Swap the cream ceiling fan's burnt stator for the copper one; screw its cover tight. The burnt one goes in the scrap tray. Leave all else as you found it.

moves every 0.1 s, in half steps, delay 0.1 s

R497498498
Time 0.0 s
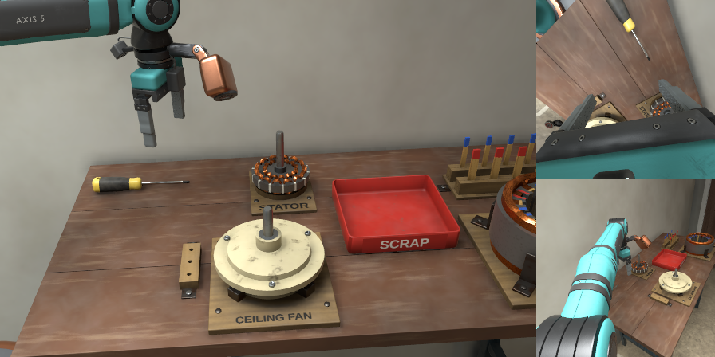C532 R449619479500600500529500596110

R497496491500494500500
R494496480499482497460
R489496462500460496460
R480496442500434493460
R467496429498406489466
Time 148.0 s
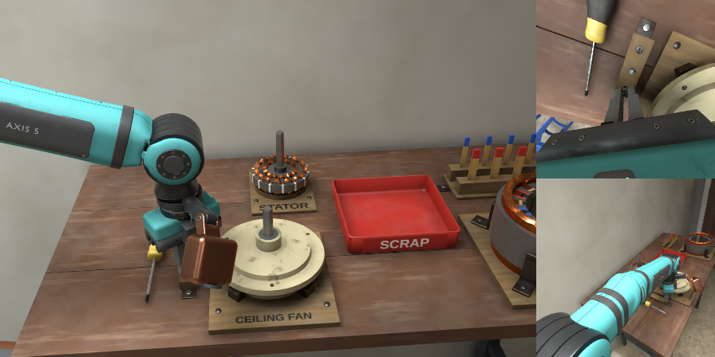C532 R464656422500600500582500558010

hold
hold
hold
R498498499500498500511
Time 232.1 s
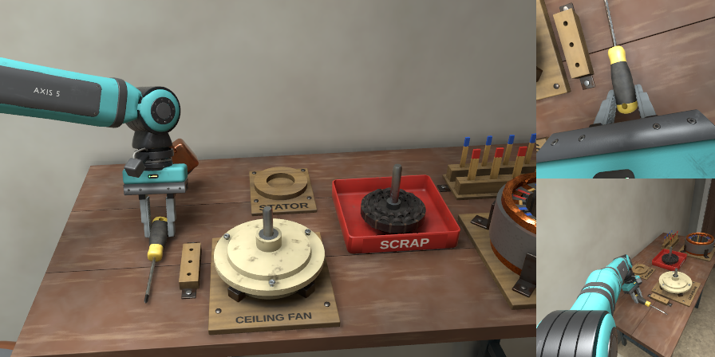C532 R446660453501593463400500496032

R497466498
R497460498
R497458498503500499500
R499440497512500500500
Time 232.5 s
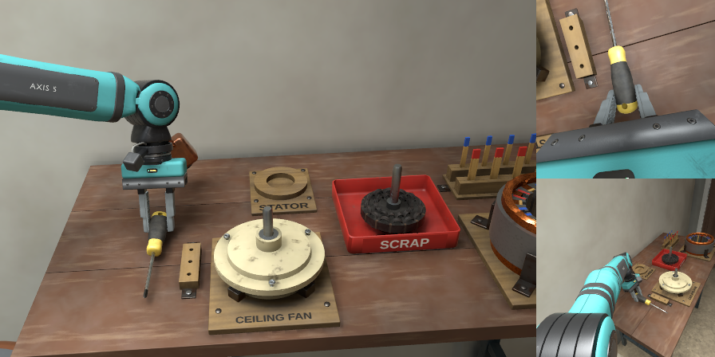C532 R446656453502593463400500496032

R502420497522500500500
R504394493539500502500
R506378490556500502500
R508376488572500503500
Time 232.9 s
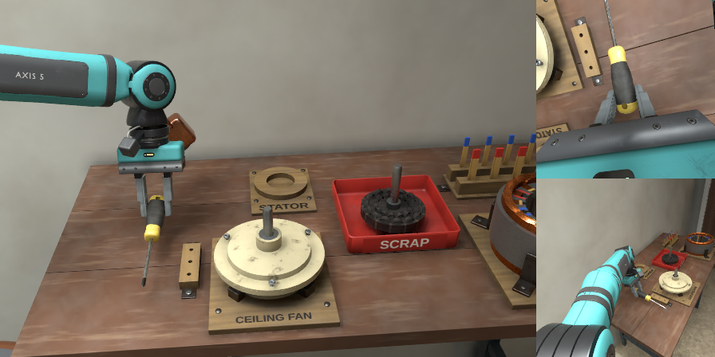C532 R446646452501596472400500496032

R509380487584500502500
R511394486590500501500
R513406484594500501500
R515420484596500502500
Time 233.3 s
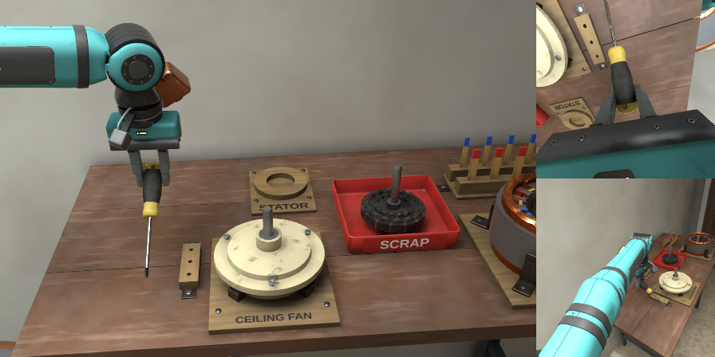C532 R447628451499599514400499496032

R515428484599500502500
R515440481600502503500
R514450478603502502500
R513466475600502503500
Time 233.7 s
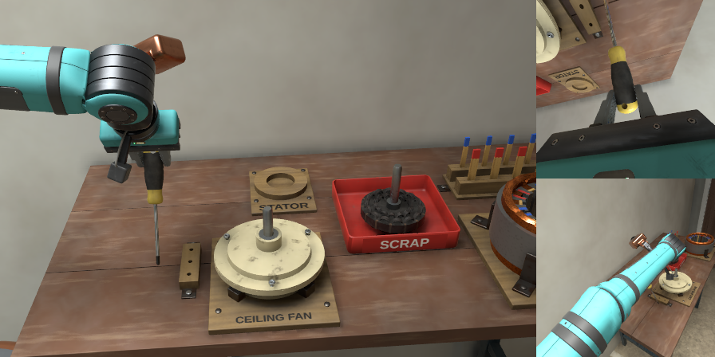C532 R450616448497578562400500496032

R513486475590500504500
R511504479574500503500
R507520485553500503500
R504528491532500502500
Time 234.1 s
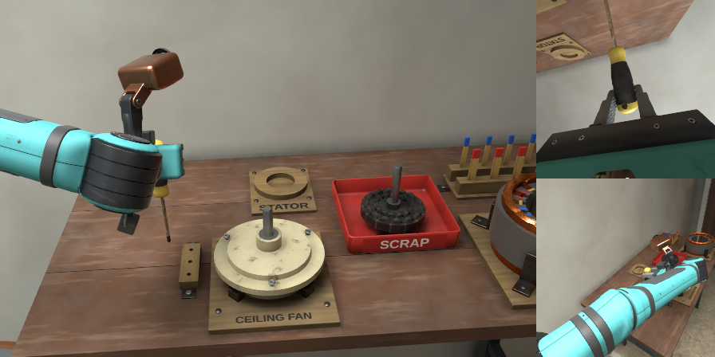C532 R452612444497538593400500496032

R500526496516500501500
R498518499
R497510501
hold
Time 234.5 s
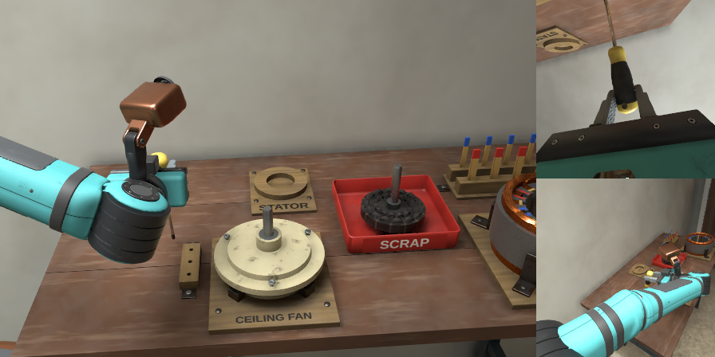C532 R453617443496524597400500496032

hold
hold
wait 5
R497500501501500498508
R497504501
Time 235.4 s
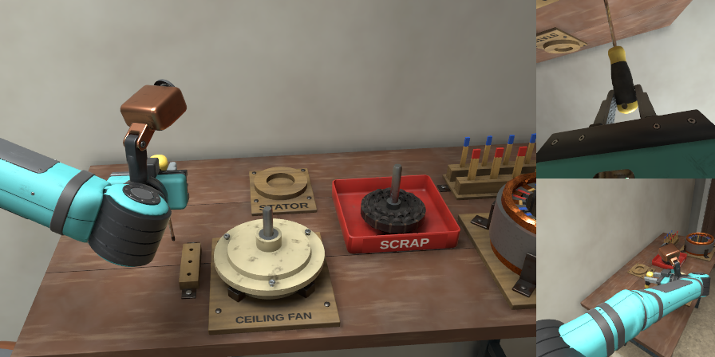C532 R453617443496524597400500496032

R497508501
R499510502
R499512502
R497498501500500500508
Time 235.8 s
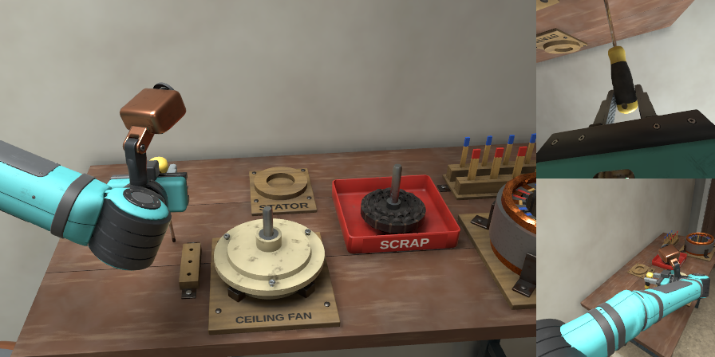C532 R453618443496523597400500496033

R499498502
hold
hold
hold
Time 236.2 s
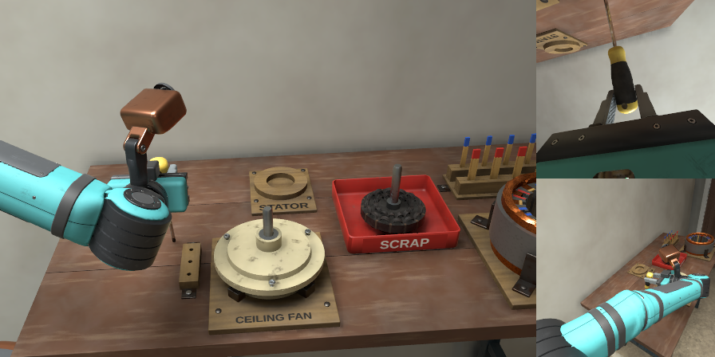C532 R453618443496523597400500496033

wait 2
R497500501497500501500
R497504501479500499500
R498506499458500499500
R498508499442500498500
R499508497433500497508
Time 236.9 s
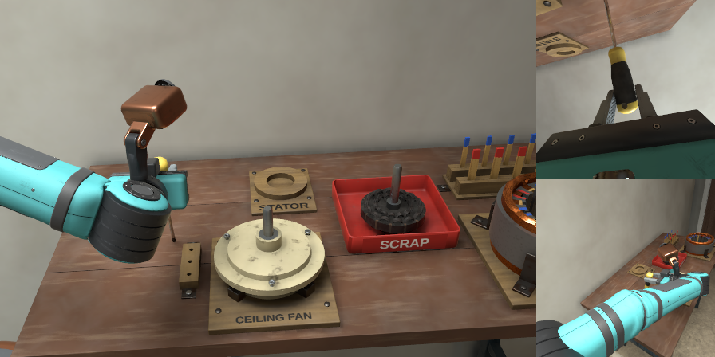C532 R453619443496531595400500496034

R499508497433500497500
R499508497431500496500
R498506496431500496500
R499504494431502496500
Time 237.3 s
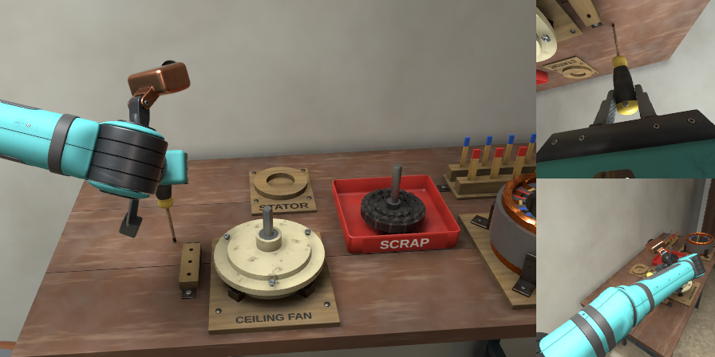C532 R453620443496563578400499495032

R499504494431502496500
R499502494431500496500
R499502494431500496508
R499500494436500497500
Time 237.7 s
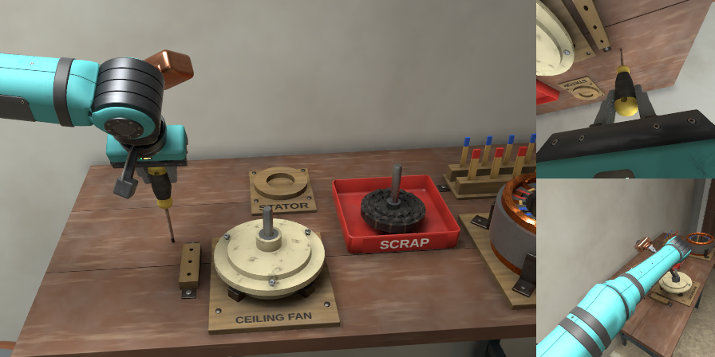C532 R453622442498587549400500496032

R498498496452500497500
R499498497
hold
hold
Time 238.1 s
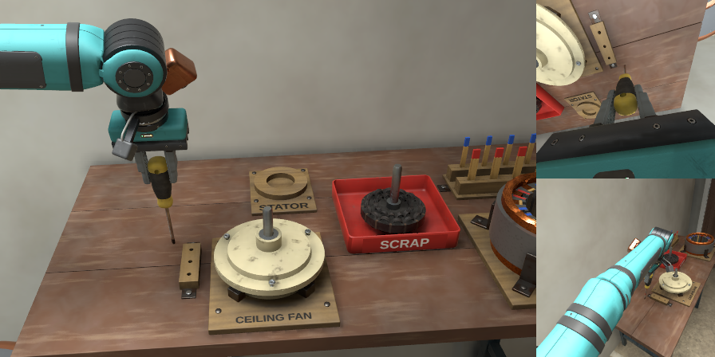C532 R453622442499597522400500496032

hold
hold
R497498501498500499490
hold
R498492499
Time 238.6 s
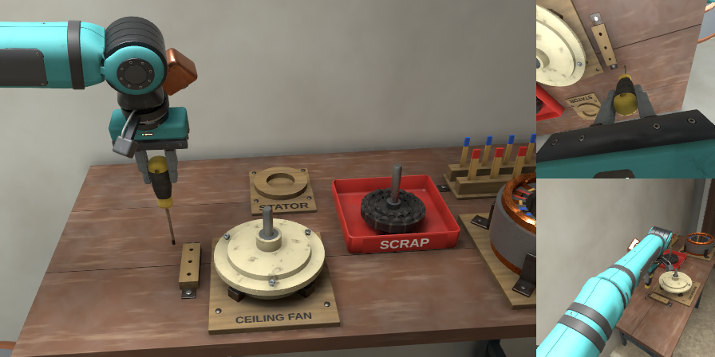C532 R453622441499598521400500496032

R498484496
R503464492500502500500
R509444487499506502500
R525422476497512501500
